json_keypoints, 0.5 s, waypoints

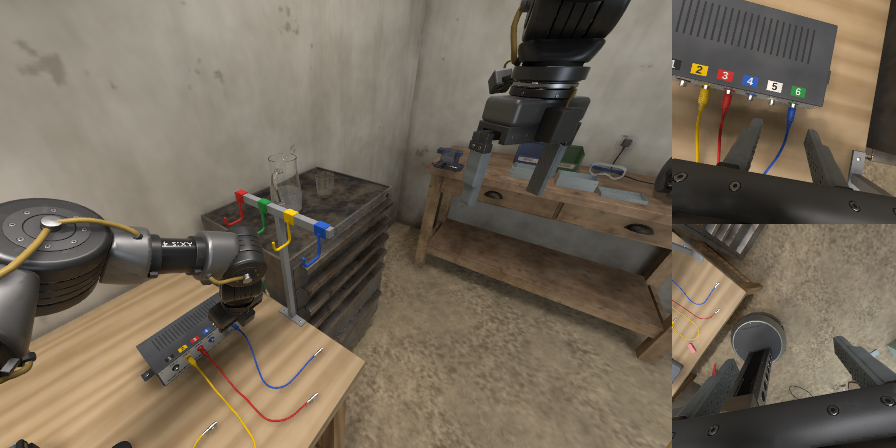R 391 -354 481, 0 0 -100, 0 -100 0, 110. L 619 94 80, 32 23 -92, 59 -81 0, 50. Base. Camera 136 -27 635, 81 -25 -53, -29 -96 0
{"right": {"points": [390.9, -354.4, 601.2, 391.3, -289.2, 481.3, 391.1, -419.2, 481.0]}, "left": {"points": [580.5, 65.7, 190.2, 639.7, 65.6, 80.1, 598.8, 122.0, 80.1]}, "base": [0.0, 0.0, 0.000]}

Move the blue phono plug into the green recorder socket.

{"right": {"points": [391.2, -353.7, 601.3, 391.5, -288.6, 481.4, 391.4, -418.6, 481.2]}, "left": {"points": [557.3, 74.7, 222.3, 616.1, 74.7, 112.0, 575.1, 131.0, 112.2]}}
